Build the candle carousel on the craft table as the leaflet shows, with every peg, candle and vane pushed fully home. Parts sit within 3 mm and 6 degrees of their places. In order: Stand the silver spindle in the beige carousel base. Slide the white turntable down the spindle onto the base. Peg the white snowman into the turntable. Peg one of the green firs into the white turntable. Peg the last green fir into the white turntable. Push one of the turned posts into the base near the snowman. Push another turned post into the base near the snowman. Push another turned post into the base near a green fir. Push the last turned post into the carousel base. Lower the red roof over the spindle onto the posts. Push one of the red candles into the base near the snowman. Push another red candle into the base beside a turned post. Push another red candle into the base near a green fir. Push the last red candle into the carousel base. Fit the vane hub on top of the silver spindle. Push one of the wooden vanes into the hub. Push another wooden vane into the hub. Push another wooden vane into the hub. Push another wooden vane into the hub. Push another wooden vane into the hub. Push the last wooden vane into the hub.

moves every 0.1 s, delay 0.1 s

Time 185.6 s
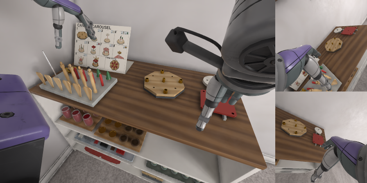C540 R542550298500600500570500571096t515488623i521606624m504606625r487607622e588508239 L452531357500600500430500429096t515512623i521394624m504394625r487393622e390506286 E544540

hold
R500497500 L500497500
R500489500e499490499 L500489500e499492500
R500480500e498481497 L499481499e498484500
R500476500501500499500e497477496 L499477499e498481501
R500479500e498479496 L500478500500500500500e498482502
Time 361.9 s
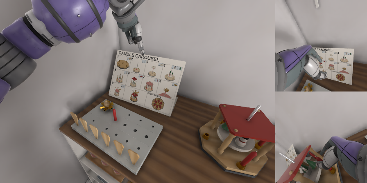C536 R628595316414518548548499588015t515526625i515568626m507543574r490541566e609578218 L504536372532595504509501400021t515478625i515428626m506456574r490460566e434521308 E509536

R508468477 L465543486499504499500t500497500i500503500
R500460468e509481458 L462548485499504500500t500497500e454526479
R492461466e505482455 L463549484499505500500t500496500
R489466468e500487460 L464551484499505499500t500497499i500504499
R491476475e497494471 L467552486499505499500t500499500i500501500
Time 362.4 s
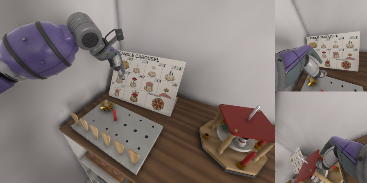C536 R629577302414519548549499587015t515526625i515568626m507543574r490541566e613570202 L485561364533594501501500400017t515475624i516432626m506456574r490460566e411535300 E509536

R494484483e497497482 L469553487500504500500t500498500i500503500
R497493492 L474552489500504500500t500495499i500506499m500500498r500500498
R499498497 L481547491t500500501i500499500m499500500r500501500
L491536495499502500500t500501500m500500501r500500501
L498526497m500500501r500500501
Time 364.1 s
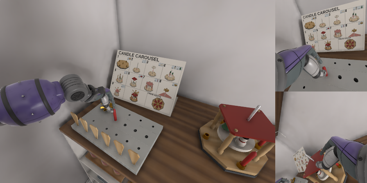C536 R627571296414518548548499588015t515526625i515568626m507543574r490541566e611567193 L472600358534594497494499400015t515474624i515432625m506456574r490460566e397551285 E509536

L502511500t500497500i500502500
L502507499t500495500i500504500
L501502500t500495500i500504500
L500501500t500496500i500505500
Lt500496500i501505500
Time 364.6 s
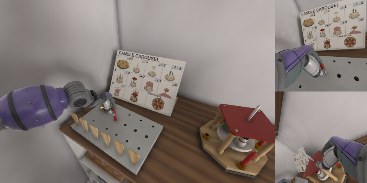C536 R627571296414518548548499588015t515526625i515568626m507543574r490541566e611567193 L473604358535594498494500400009t515470624i515435625m506456574r490460566e397552285 E509536

Lt500496500i501505500
Lt500496500i501505500
Lt499500500i500502500
Lt500496498i500504498r500500499
Lt501491497i501508497m500500497r500500497
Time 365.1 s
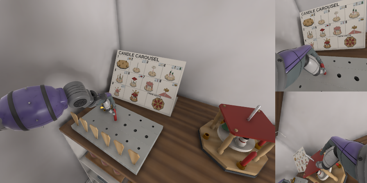C536 R627571296414518548548499588015t515526625i515568626m507543574r490541566e611567193 L473604358535594498494500400004t515467625i516440626m506456574r490460566e397552285 E509536

Lt501488496i501510496
L500499500m500500497r500500497
L500492500m500500497r500500497
L500485500m500500497r500500497
L502479500m500500497r500500497
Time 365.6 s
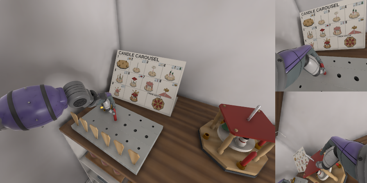C536 R627571296414518548548499588015t515526625i515568626m507543574r490541566e611567193 L473603358535594498494500400002t515465624i516441625m506456571r490460562e397552285 E509536

L506476499
L519474496t501490497m500500497r500499497
L533474492499501500500
L547477489500503500500e523496522
L554481487500503501500m500500497r500499499e530497525
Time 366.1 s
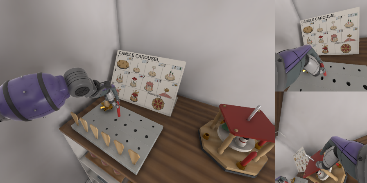C536 R627571296414518548548499588015t515526625i515568626m507543574r490541566e611567193 L481590356535594498493500400002t515465624i516441625m507456566r490459558e400549289 E509536

L556485486500503501500e536500526
L557488486500503500500e539502524
L559491485500503500500m500499499r500499499e543502523
L558492486500503500500e545500521
L560494485500504499500e548500518
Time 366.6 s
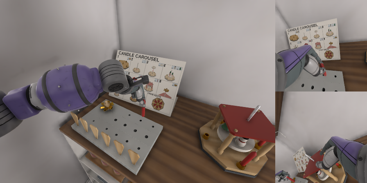C536 R627571296414518548548499588015t515526625i515568626m507543574r490541566e611568193 L510583348534594496488500401002t515465624i516441625m507456563r490458556e420549302 E509536

L558495486500504499500e549500514
L559497486500504500500e552499511
L558499486501503500500e551500507
L559500485501503500500e553499503
R500500500 L559503485500503500500e554499499
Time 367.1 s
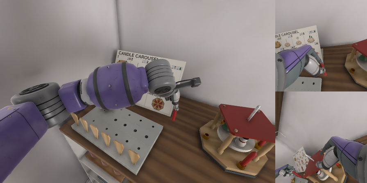C536 R627571296414518548548499588015t515526625i515568626m507543574r490541566e611568193 L542580340534594494481500402002t515465624i516441625m507455563r490457556e447549309 E509536

L557506486500503499500e553501495
L553510487e548500492
L544515489501502500500e539495492
L531517492e527490494
L516517496e514493497
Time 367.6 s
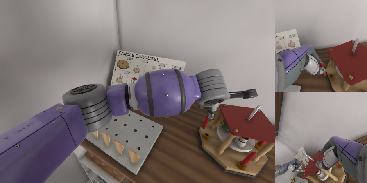C536 R627571296414518548548499588015t515526625i515568626m507543574r490541566e611568193 L571585332533594492476500403002t515465624i516441625m507455563r490457556e474548306 E509536

L505514499500500499500e504499499
L500510501e500501500
L500507501
L500505500
hold
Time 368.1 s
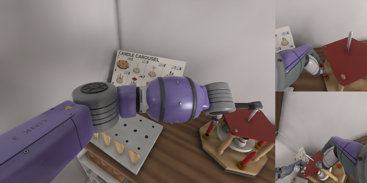C536 R627571296414518548548499588015t515526625i515568626m507543574r490541566e611568193 L576592331533594492476500403002t515465624i516441625m507455563r490457556e478546305 E509536

hold
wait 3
L500501500
L500502500
L500504500
L500505500
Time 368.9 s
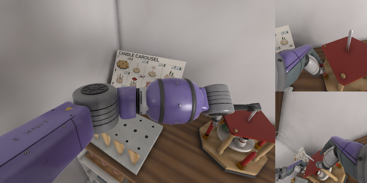C536 R627571296414518548548499588015t515526625i515568626m507543574r490541566e611568193 L576593331533594492476500403002t515465624i516441625m507455563r490457556e478547304 E509536

L500504500
L500504500
L500503499
L500504499
L500505500
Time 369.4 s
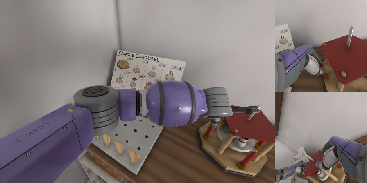C536 R627571296414518548548499588015t515526625i515568626m507543574r490541566e611568193 L576595331533594492476500403002t515465624i516441625m507455563r490457556e478548304 E509536

L500505500
L500505500500500499500
L499506500
L499505500
L500504500
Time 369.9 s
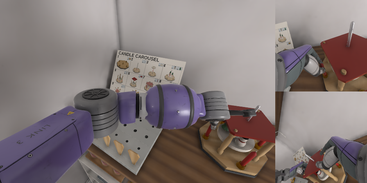C536 R627571296414518548548499588015t515526625i515568626m507543574r490541566e611568193 L576598331534594492476500403002t515465624i516441625m507455563r490457556e477550304 E509536

hold
hold
L500500500
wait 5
Lt501495499i501505499
L500500500501499500500t499500500i500501500
Lt500501500i500499500
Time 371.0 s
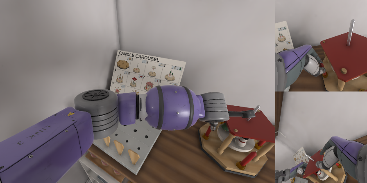C536 R627571296414518548548499588015t515526625i515568626m507543574r490541566e611568193 L576598331534594492476501403003t515466624i516441625m507455563r490457556e477551304 E509536

Lt500502500i500499500
Lt500502500i500498500
Lt500502500i499497500
Lt500505500i499494500m500502503r500501504
Lt500505500m500501503r500503506
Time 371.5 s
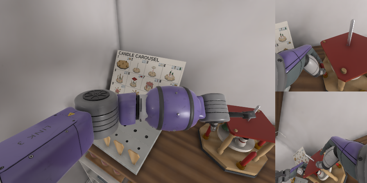C536 R627571296414518548548499588015t515526625i515568626m507543574r490541566e611568193 L576598331534594493477501403008t515469624i515438625m507455563r490457556e477551304 E509536

Lt500504500i500496500m500501507r500503507
Lr500501505
L496498501t500502500i500498500r500500504
L490493502m500500502
L483488504m500500502
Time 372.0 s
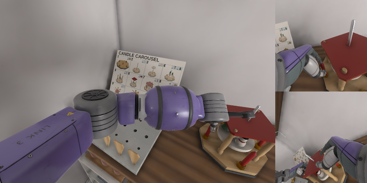C536 R627571296414518548548499588015t515526625i515568626m507543574r490541566e611568193 L575598331534594493476501403015t515474624i515432625m507457570r490460565e477551304 E509536

L478486505500500501500m499500502r500500501
L470486508501502504500m499500502
L461486512503504506500m500500502e466485510
L452486516504505508500m500500502e460482509
L447488518505507510500e456483506
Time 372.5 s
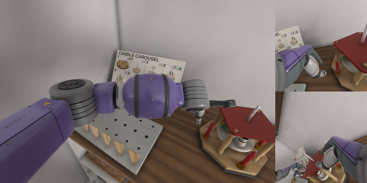C536 R627571296414518548548499588015t515526625i515568626m507543574r490541566e611568193 L558590336529596495473503404016t515475624i515431625m506457573r490460566e464546308 E509536

L445490520506508512500e457484503
L446494520507509514500e461483501
L446494520508509515500e461483498
L445495521508510515500e462484496
L444497521508510516500e464485494
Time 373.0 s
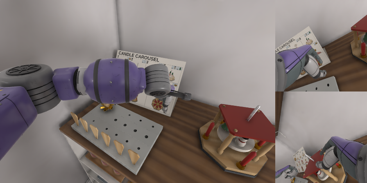C536 R627571296414518548548499588015t515526625i515568626m507543574r490541566e611568193 L528586347506600506457508410016t515475624i515431625m506457574r490460566e442538310 E509536

L445498521509510516500e466487492
L447498520509510515500e467489490
L446501520508510515500e469492489
L446503521508509515500e468494487
L446504521508509514500e470496486
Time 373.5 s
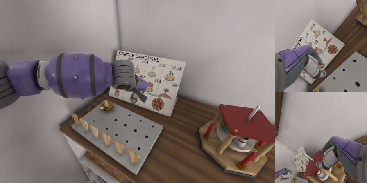C536 R627572296414518548548499588015t515526625i515568626m507543574r490541566e611568193 L498585359481595524439507421016t515475624i515431625m506457574r490460566e423531305 E509536

L445506522508508514500e471498485
L446509522507508513500e474501485
L449513521506507511500e478503486
L457515519505505508500
L469517515503503505500
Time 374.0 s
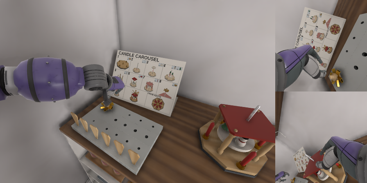C536 R627571296414518548548499588015t515526625i515568626m507543574r490541566e611568193 L470590372465585540427502432016t515475624i515431625m506457574r490460566e408531298 E509536

L482518509501502503500
L491514506501501502500
L496511503
L499506502
hold
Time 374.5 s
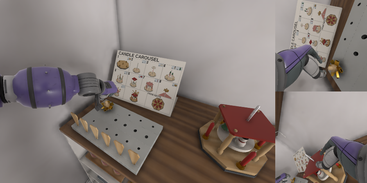C536 R627572296414518548548499588015t515526625i515568626m507543574r490541566e611568193 L462597376462582543425500434016t515475624i515431625m506457574r490460566e405534296 E509536

hold
hold
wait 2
L498509501
L496517503
L496519504
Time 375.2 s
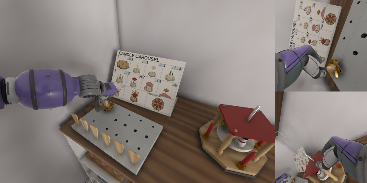C536 R627572296414518548548499588015t515526625i515568626m507543574r490541566e611568193 L461600377462582543425500434016t515475624i515431625m506457574r490460566e406535296 E509536

L497516504
L497513503
L497511502t500498500i500502500
L499507502t500496500i500504500
L500503501t500496500i500505500
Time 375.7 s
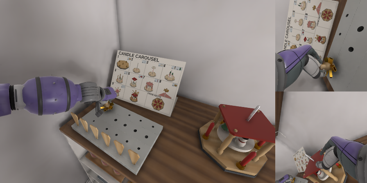C536 R627572296414518548548499588015t515526625i515568626m507543574r490541566e611568193 L460608379462582543425500434015t515474624i515432625m506457574r490460566e407540297 E509536

Lt500496500i500505500
Lt500496500i500505500
Li500505500
Lt500497500i500505500
Lt500496500i501505500
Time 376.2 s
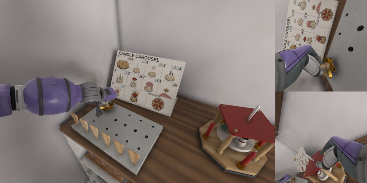C536 R627572296414518548548499588015t515526625i515568626m507543574r490541566e611568193 L460608379462582543425500434006t515468624i515439626m506457574r490460566e407540297 E509536

Lt500499500i500503499
Lt501495498i501506497m500500499r500500499
Lt501490497i502510496m500500497r500500497
L499499500t501488496
L500494500i501509497m500500497r500500497
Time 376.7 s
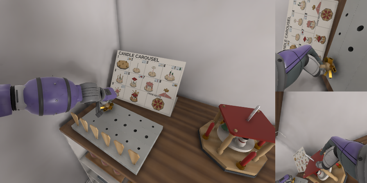C536 R627572296414518548548499588015t515526625i515568626m507543574r490541566e611568193 L460608379462582543425500434004t515468624i516442625m506457572r490460564e407540297 E509536

L500486500i501510497m500500497r500500497e498489500
L500478500t501490497m500500497r500500497
L500473500m500500497r500500497
L500475500
L500481500m500500497r500499497
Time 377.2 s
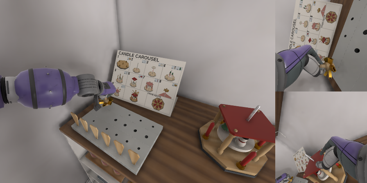C536 R627571296414518548548499588015t515526625i515568626m507543574r490541566e611568193 L460598379462582543425500434003t515467624i516441625m506456568r490460560e406535296 E509536

L500490500
Lm500500497
Lm500500497r500499499
hold
B499500499
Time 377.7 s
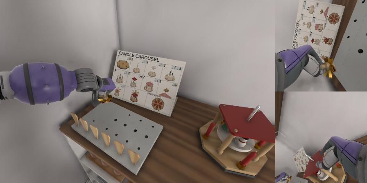C536 R627571296414518548548499588015t515526625i515568626m507543574r490541566e611568193 L460594379462582543425500434003t515467624i516441625m506456564r490458557e405533296 E509536

Lm500499499r500499499 B493496491
B482489475
B469482458
B459477445
B452473437
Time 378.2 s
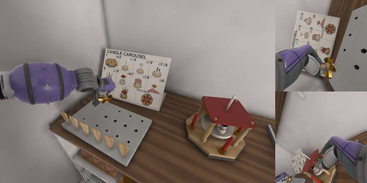C536 R627571296414518548548499588015t515526625i515568626m507543574r490541566e611568197 L460594379462582543425500434004t515467624i516441625m506455563r490457556e402533296 E509536

B450472433
B453474436
B460478445
B470484459
B482490475
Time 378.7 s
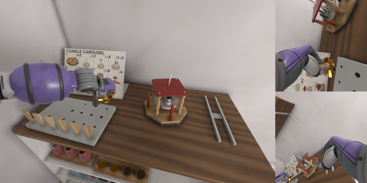C536 R627571296414518548548499588015t515526625i515568626m507543574r490541566e610568197 L459594379462582543425500434004t515467624i516441625m506455563r490457556e402533297 E509536

hold
hold
hold
hold
hold
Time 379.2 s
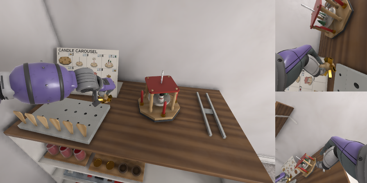C536 R627571296414518548548499588015t515526625i515568626m507543574r490541566e611568192 L460594379462582543425500434004t515467624i516441625m506455563r490457556e405533295 E509536

L501499499
hold
hold
hold
L508493501
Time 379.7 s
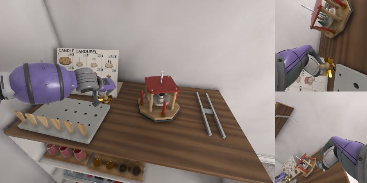C536 R627571296414518548548499588015t515526625i515568626m507543574r490541566e611568193 L460594379462582543425500434004t515467624i516441625m506455563r490457556e405533296 E509536

L517486502
L528477504500501500500
L536470505
L543466505500502500500
L547463506500502500500e531481515
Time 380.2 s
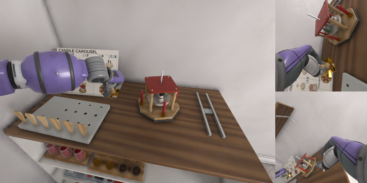C536 R627571296414518548548499588015t515526625i515568626m507543574r490541566e611568193 L473583380463582543424500435004t515467624i516441625m506455563r490457556e411529300 E509536

L548463506500502500500e536478515
L548463506500502500500
L548464506500503500500
L549463506501503500500
L551464507501503500500
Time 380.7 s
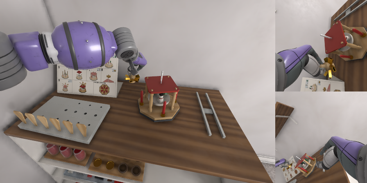C536 R627571296414518548548499588015t515526625i515568626m507543574r490541566e611568193 L499564383465582545421500438004t515467624i516441625m506455563r490457556e431520307 E509536

L552466507
L552469507501502500500e554486501
L551473506501502500500
L544484505501502500500
L535497504
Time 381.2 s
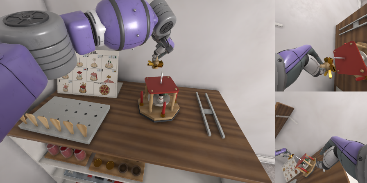C536 R627572296414518548548499588015t515526625i515568626m507543574r490541566e611568193 L526548386466582546419500441004t515467624i516441625m506455563r490457556e459514308 E509536

L519505503
L507510502
L500510501
L500508500
L500504500
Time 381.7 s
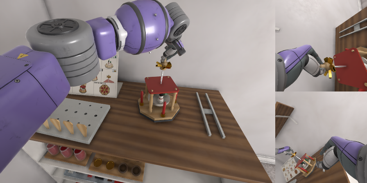C536 R627572296414518548548499588015t515526625i515568626m507543574r490541566e611568193 L534551387467582547419501442004t515467624i516441625m506455563r490457556e470516307 E509536

hold
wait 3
L500501501
L499501501
L499503501
L499504501
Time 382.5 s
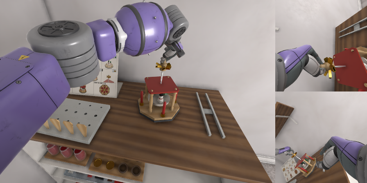C536 R627572296414518548548499588015t515526625i515568626m507543574r490541566e611568193 L533552388467582547419501442004t515467624i516441625m506455563r490457556e470517307 E509536

L500505500
L500504500
L500503500
L500503500
L500504499
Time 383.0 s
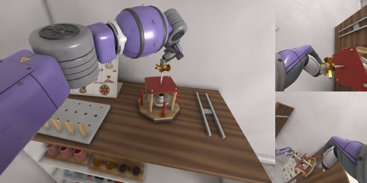C536 R627572296414518548548499588015t515526625i515568626m507543574r490541566e611568193 L533555388467582547419501442004t515467624i516441625m506455563r490457556e470518307 E509536

L499505499500500499500
L499505500
L499506500500500499500
L500506499
L500506500
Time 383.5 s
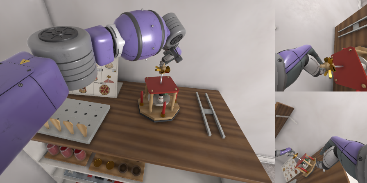C536 R627572296414518548548499588015t515526625i515568626m507543574r490541566e611568193 L533557388468582547419502442004t515467624i516441625m506455563r490457556e468519308 E509536

L500505500
L500505500
L500505500
L500505500e498498499
L500504500
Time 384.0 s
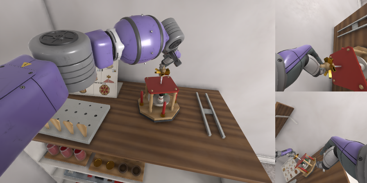C536 R627572296414518548548499588015t515526625i515568626m507543574r490541566e611568193 L533560388468582547419502442004t515467624i516441625m506455563r490457556e468521308 E509536

hold
L500501500
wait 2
Lt501495499i501505499
L500501500500499500500t501500500i500501500
Lt500501500i500499500
